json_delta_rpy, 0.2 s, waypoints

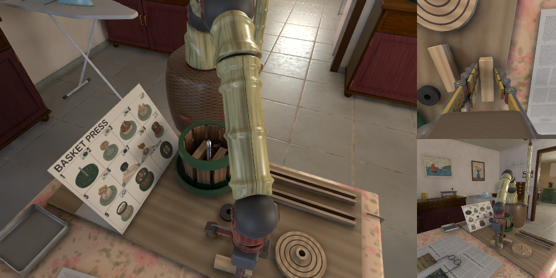R 621 472 829, -1 0 -100, 96 27 -1, 34. Base. Camera 852 516 1519, -60 -36 -71, -52 86 0

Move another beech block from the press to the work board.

{"arm": {"position": {"x": -6.0, "y": -6.4, "z": 46.9}}, "base": {"forward": 0.4, "left": -0.5, "turn_left": 0.0}}
